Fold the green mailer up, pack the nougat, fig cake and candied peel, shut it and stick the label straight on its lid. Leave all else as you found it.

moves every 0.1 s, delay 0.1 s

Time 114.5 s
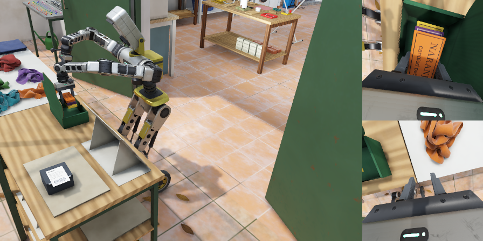C534 R311738744479597485440500580040e345693821 L339755670514597480418500442056e402693668

L500531501
L500531500
L500530500
L500529500e499522499
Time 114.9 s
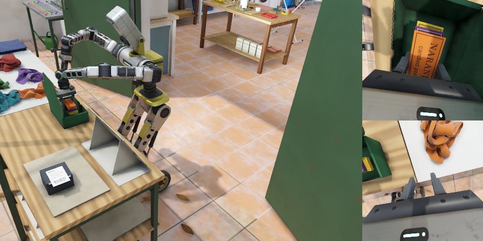C534 R311738744479597485440500580040e345693821 L339769671514597480418500442056e400701669

L500523500e500521498
L500516500500500500516e500512499
L500507500e500503501
hold
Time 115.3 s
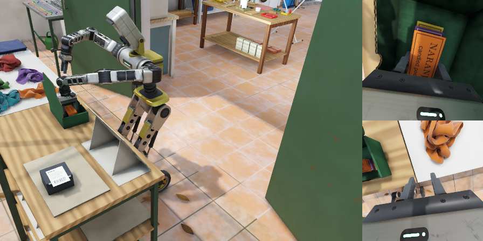C534 R311738744479597485440500580040e345693821 L339778671514597480418500442072e400707669

hold
hold
hold
R492496479498481498500 L500474500
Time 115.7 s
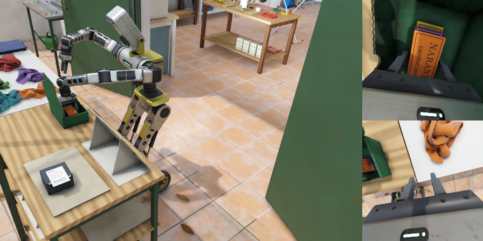C534 R311738744479597485440500580040e345693821 L339778671514597480418500442072e400707669

R485492459496462495500 L500448500500502500500
R483491452495456496500e483482462 L503439498503509500500
R482491453493455497500 L506442497505518500495
R482490453490455499500 L509447495508528501500
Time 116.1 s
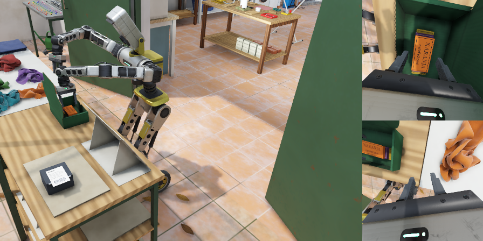C534 R303734725500596471405509530040e338686805 L340754670511598482411501455067e404692663

R483490453488457500500 L511455494510536501497
R484490455486460501500 L511461493511537501500
R484491458485462502500 L511465492510536501497
R485492465486467503500 L510469487509537502500
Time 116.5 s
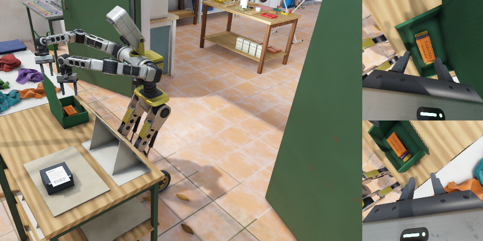C534 R296730705522588459406507466040e331689782 L345735667501600494400502509061e414682650

R489494471488474502500 L510472480508539504497
R494496482493484501500 L509476472507540506500
R497499493497494501500 L507480467507540508497
L507482465506540509500
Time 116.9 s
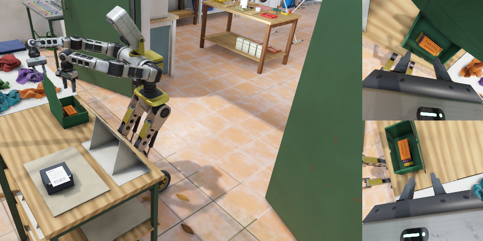C534 R293728697532584456418501442040e331692766 L349724655492599507424490564055e423682639

R499500501 L507482464505540510496
L507482463503540511500
L507482463502540513497
L506483464501539514500
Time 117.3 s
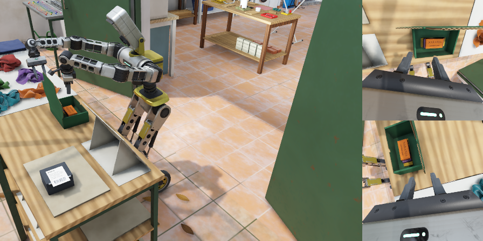C534 R293728697531584455418500443040e331692766 L352716639483597520477477595048e430684632

L505486465501539515497
L502496469500539517500
L497508474499538518497
L492521478498537519500
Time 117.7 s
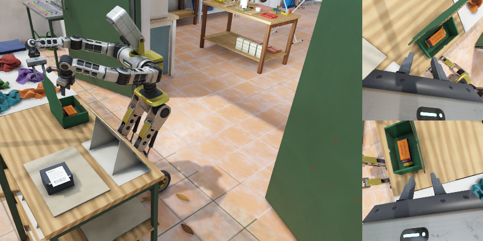C534 R293728697531584455418500443040e331692766 L353714625475591533539478589042e430688630

L489531483497536521500
L489531487497531519500
L492524490498524515500
L495514495499515509500
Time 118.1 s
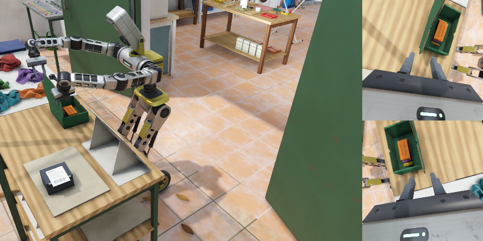C534 R293728697531584455418500443040e331692766 L349726619469584544579497561042e426696632

L498506498499506503497
L499501500499501500497
L500500500
hold
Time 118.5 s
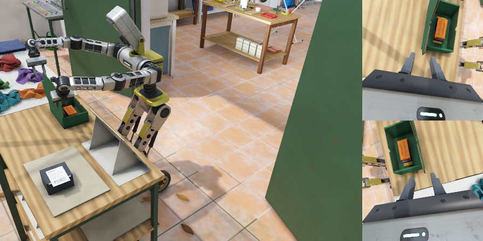C534 R293728697531584455418500443040e331692766 L348728618469584545582500557039e424696633

hold
R503510494500500500497 L497509505501499500500
R506519488501499499495 L494519510501498499496
R507522486 L493523511
